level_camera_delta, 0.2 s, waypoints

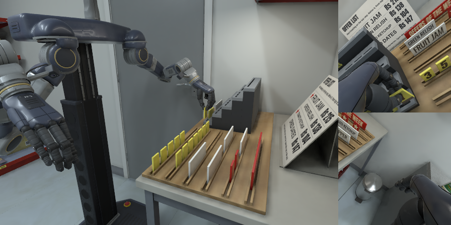R -258 203 383, 0 100 0, 88 0 -47, 96, tips 15 -12 123, 21 106 124, 4 106 125, -13 107 122, -28 104 102. L 174 263 933, 6 100 -4, -87 7 48, 2, tips 15 -37 124, 24 -53 126, 7 -54 125, -10 -42 56, -22 -42 51. Base. Camera 378, -1 29 96, 100 3 0

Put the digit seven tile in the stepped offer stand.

R500500500500500500500 L513513518499500499498t502490497i499506498m499505498r500500500l500500500 B500500500
